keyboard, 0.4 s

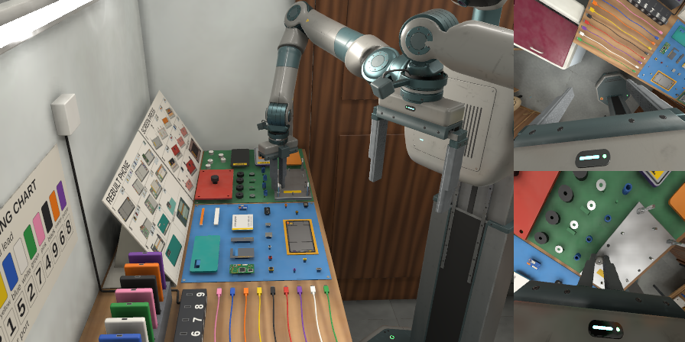R 61 819 1478, 0 100 0, 86 0 52, 19. L 253 417 736, 0 100 0, -62 0 79, 128. Base. Camera 843, -1 46 89, 100 2 0

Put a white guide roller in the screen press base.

R> r1 z10
